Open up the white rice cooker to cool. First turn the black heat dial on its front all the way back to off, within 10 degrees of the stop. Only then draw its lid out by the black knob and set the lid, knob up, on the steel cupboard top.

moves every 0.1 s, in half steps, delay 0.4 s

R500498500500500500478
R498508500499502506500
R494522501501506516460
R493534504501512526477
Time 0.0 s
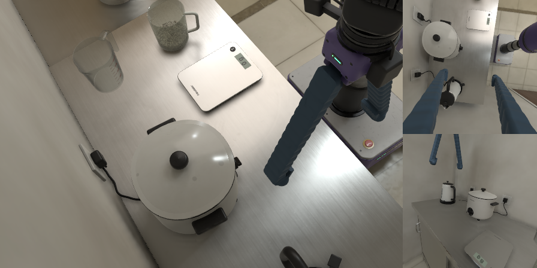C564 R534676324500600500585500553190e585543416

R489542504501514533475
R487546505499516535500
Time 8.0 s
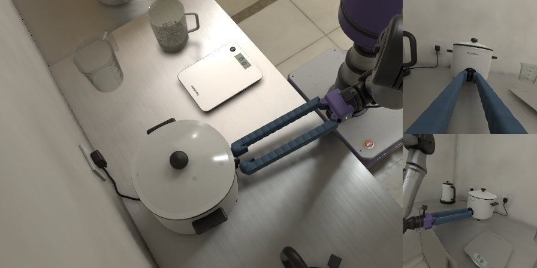C564 R494756349410509457456498590026e570650350

R525444491512526489500
R523440483512524487500
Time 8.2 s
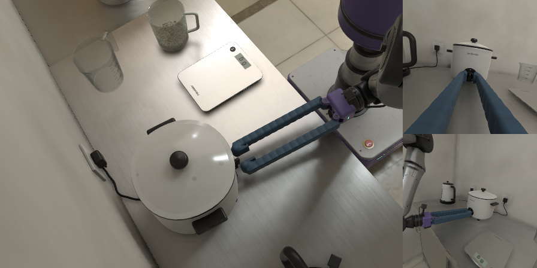C564 R496754349409512460459496591026e576644349

R520438479511524485511
R517438476511522483500
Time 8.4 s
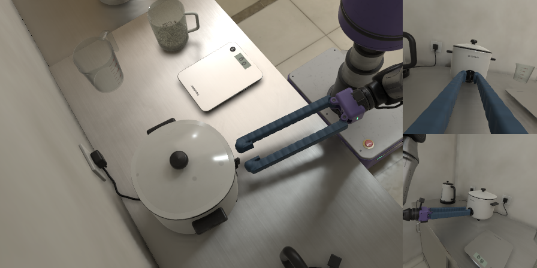C564 R497751349408515465464494593037e581637348

R517438472510520481510
R513438473508518480500
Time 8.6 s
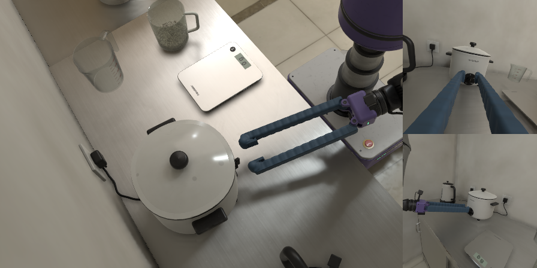C564 R501743347405521476473490596042e595616350

R507438474508516478500
R502436473507514474510
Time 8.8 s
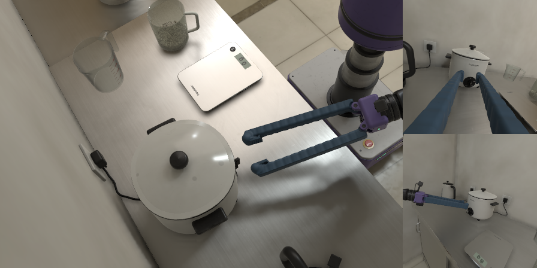C564 R503737345405526484481488597053e601601355

R495430475504514471500
R485428479504512469503
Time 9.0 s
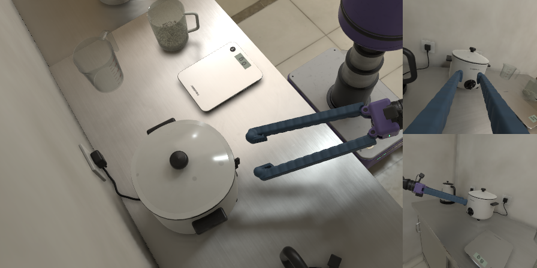C564 R504731342406533492487486598063e605588362

R473432479503508467500
R464434483501506465500
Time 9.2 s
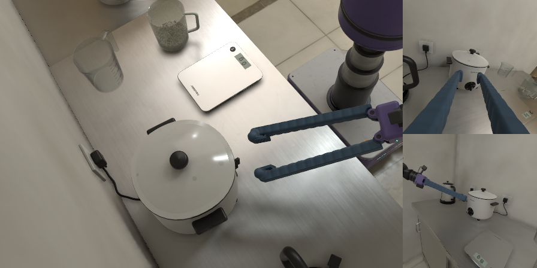C564 R505724338409542498491484598073e605576371

R453440490499506465500
R443448494495504468500
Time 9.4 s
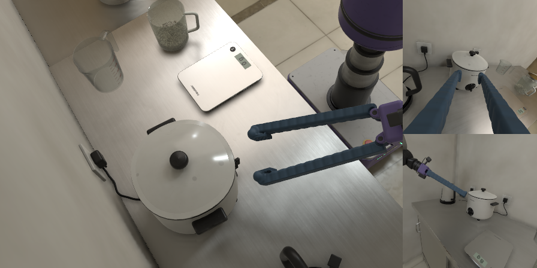C564 R504717336414552503494484598076e603565380

R436458497494502471500
R431466500494500473500
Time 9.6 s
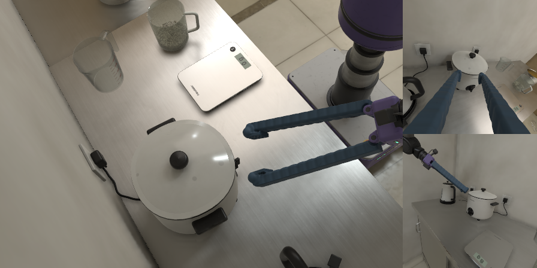C564 R500710334422562506495484598076e598557390

R425474504492498473500
R423484504491498475500
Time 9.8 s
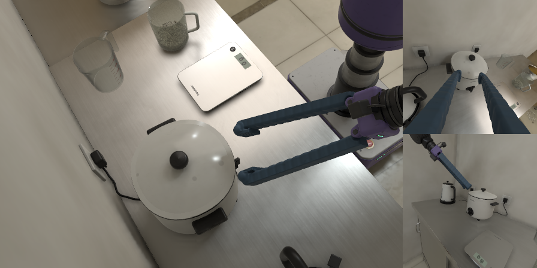C564 R494705333430571507495485599076e593552398

R423490504487496478500
R427492503488496482500
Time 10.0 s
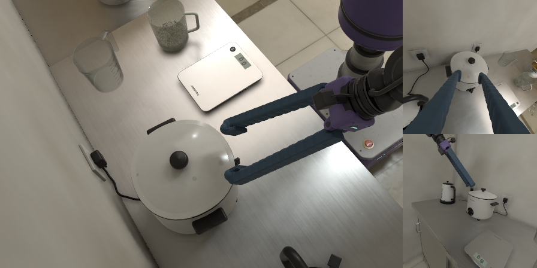C564 R489702333436577507495487599076e589551401

R440494505489496486500
R459496500492496491500
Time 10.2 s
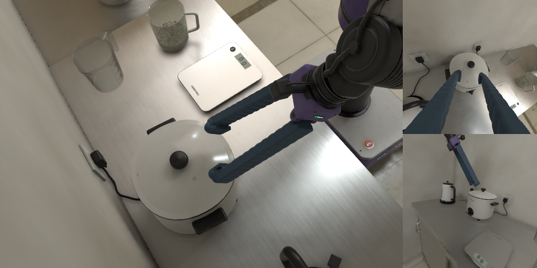C564 R479699333447585504493491599076e579549407

R480498502495498497500
R494498501
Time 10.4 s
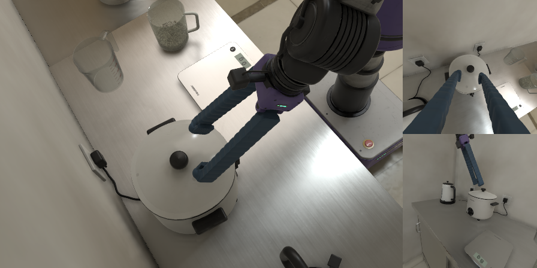C564 R471699334454589500492496600076e573550411

hold
hold
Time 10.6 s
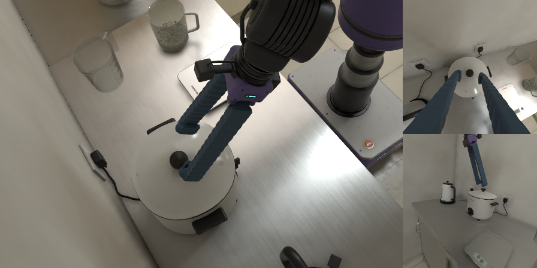C564 R466698334458590496490499599076e568551413

hold
hold
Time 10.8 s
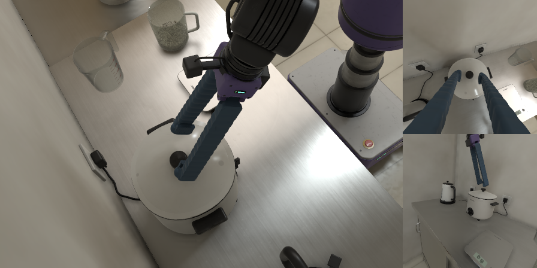C564 R465699334458591496490500599076e568551413

R500500500
R502500500
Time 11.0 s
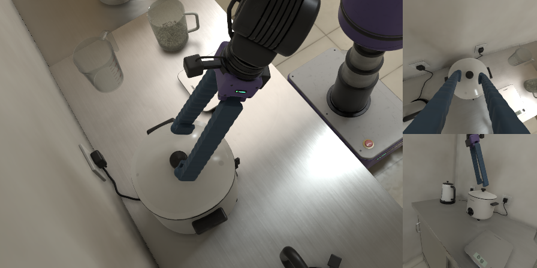C564 R465698334458590495490500599076e568551413

hold
hold
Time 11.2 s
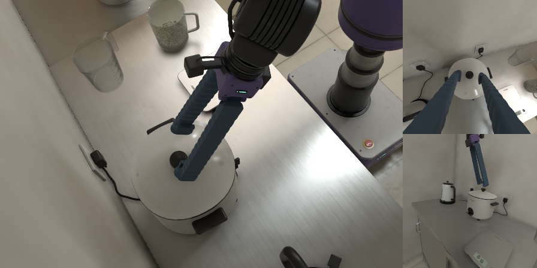C564 R465698334457590495490500599076e568551413

hold
R490516500500500498495
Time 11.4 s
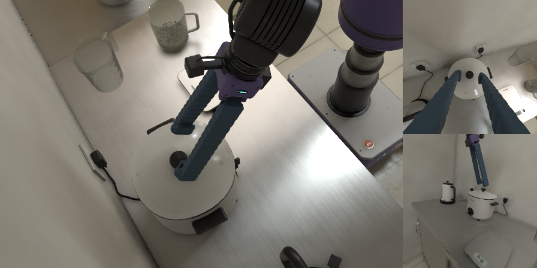C564 R465699334457590495490500599076e568551413

R481534498500500498489
R475544497
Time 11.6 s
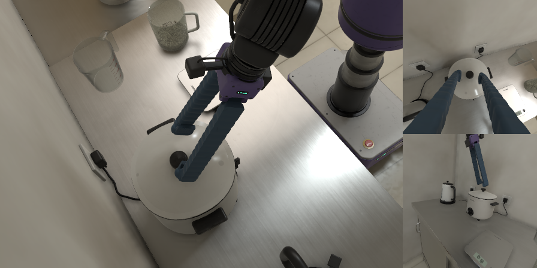C564 R465699334457590495490500599076e568551413

R479538498500500500495
R485528499
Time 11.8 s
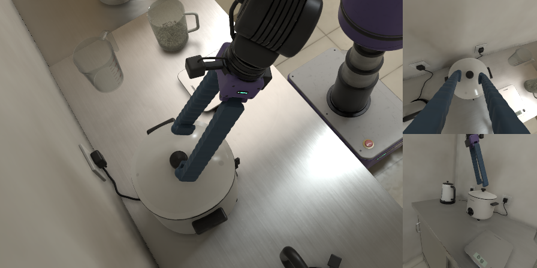C564 R465700334458591495490500599071e567551413

R488520501
R494512501
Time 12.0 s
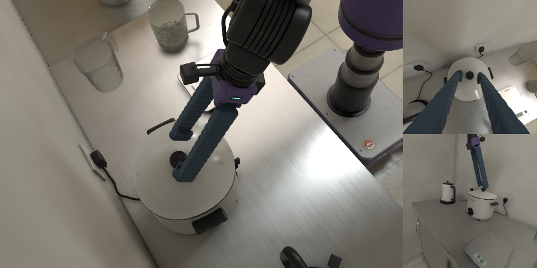C564 R462705333458591496490500599065e564554411

hold
hold
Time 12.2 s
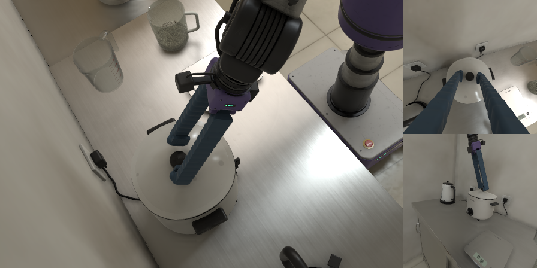C564 R461708333459591496490500600060e563555410

R500496500500500500460
R498498500500500500460
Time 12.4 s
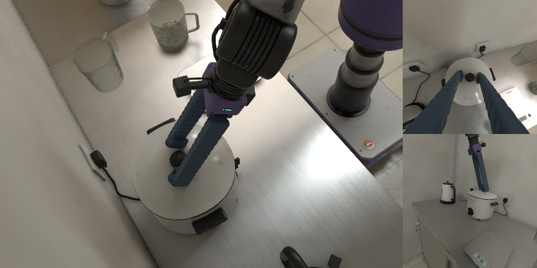C564 R460710333458591496490500599060e562557409

R500498500500500500460
R500498502500500500490
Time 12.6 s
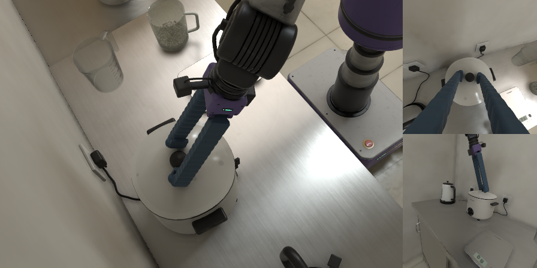C564 R460710333458591495490500599060e562557409

R500496502500500500490
R500490502500500500490
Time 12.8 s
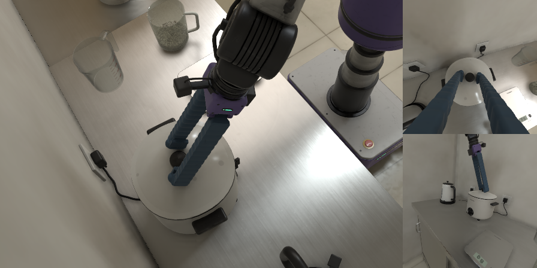C564 R460710333458591496490500599043e562557409

R498480500
R500466500
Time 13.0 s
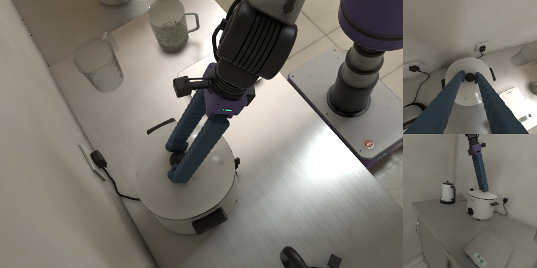C564 R460710333458591496490500599042e562557409

R500458500
R500454500
R500460500
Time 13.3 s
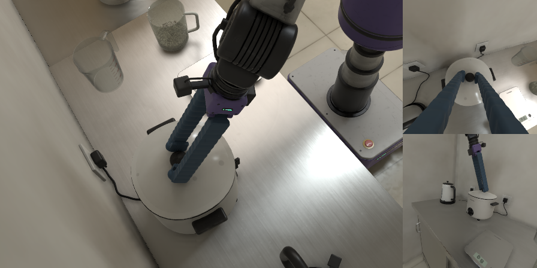C564 R460710333458591496490500599042e562556409

R500474500
hold
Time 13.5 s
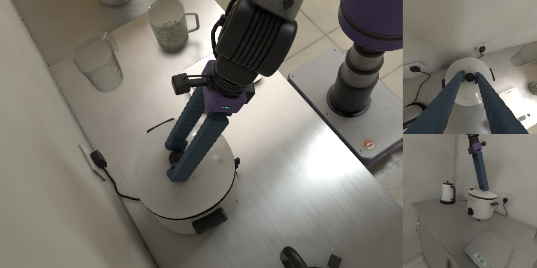C564 R460706333459591496490500599042e563555410

hold
hold
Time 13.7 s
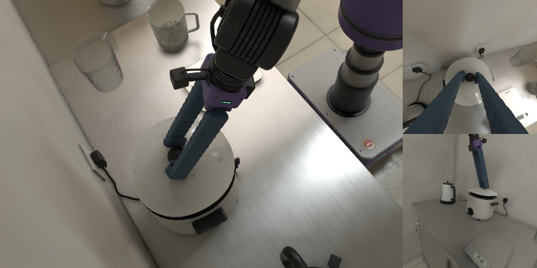C564 R460702333458591496490500599042e564554411

hold
hold
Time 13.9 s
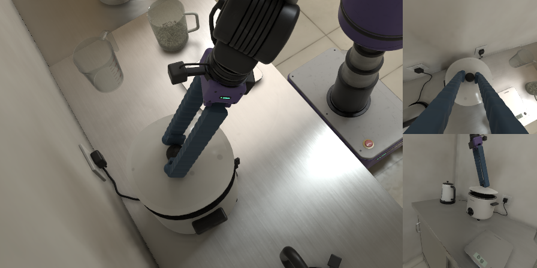C564 R460700333458591496490500599042e564554412

R531492502
R564488501
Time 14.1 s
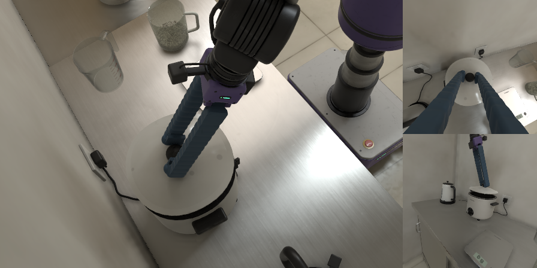C564 R460700333458591496490500599042e564554412

R590484499
R604484496
R608488498503500497500
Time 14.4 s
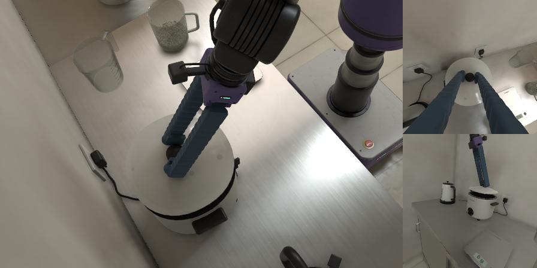C564 R460700333458591496490500599042e565553412

R612486499
R612486499
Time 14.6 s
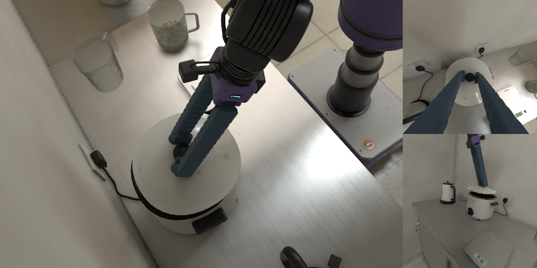C564 R468699333457590495490501599042e571549413

R610490499
R610496499
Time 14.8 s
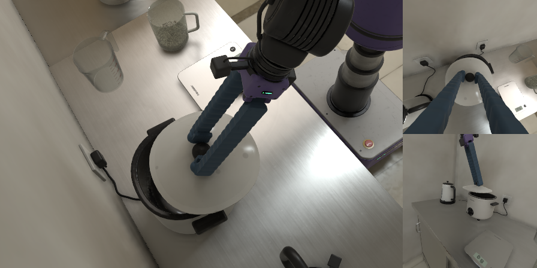C564 R480698332457590495490501599042e578546414

R610504499
R606520498
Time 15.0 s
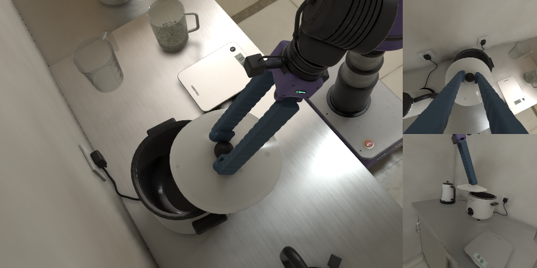C564 R492697332456590496490500599042e585543415

R602536499
R584562499
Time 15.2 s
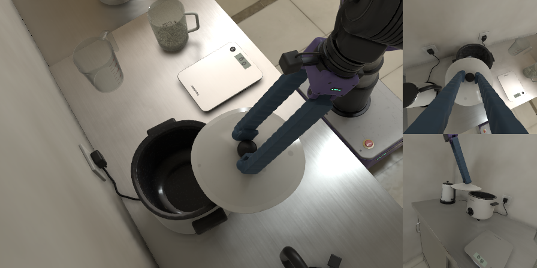C564 R504697332456590496490500599042e591540417

R561582499
R537598502
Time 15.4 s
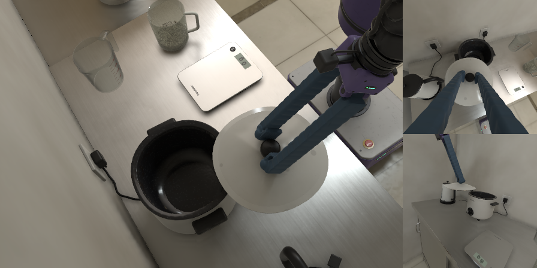C564 R516698331456590496490500599042e596539416

R521604504
R509606502
